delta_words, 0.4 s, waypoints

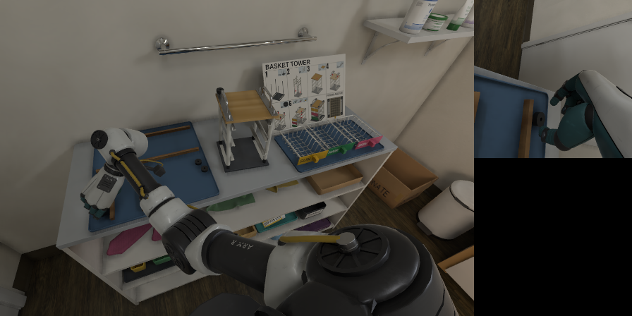R -366 578 343, -49 87 8, -16 0 -99, 22, tips 15 21 124, 15 73 125, 6 43 74, -10 41 66, -22 39 59. Base. Head -43 43. Camera 627, 3 72 70, 100 -4 0

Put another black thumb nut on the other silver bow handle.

R left 16 down 30 away 4t500501500i500500500m500500500r500500500l501500499 B500500500 E501499
